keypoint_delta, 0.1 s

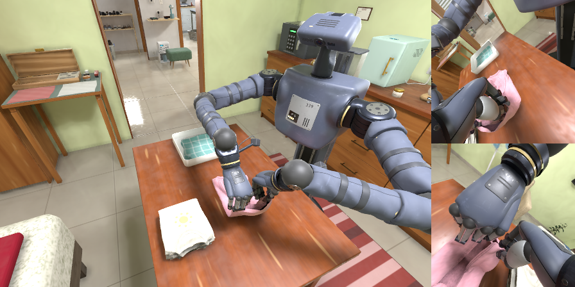R 82 564 422, 1 100 -3, 38 -3 -93, 0, tips 15 36 124, 21 50 125, 3 45 124, -13 47 121, -27 49 109. L 175 564 457, 2 100 -4, 37 -4 -93, 0, tips 13 -41 124, 22 -50 126, 4 -53 125, -13 -47 122, -27 -49 109. Base. Camera 679, 0 60 80, 100 0 0

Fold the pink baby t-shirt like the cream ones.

R492491521502500495503499495t504534483i497478489m502493495r500500500l500501500 L492491521501499495501500495t507464480i496521489m501509496l500499500 B500500500
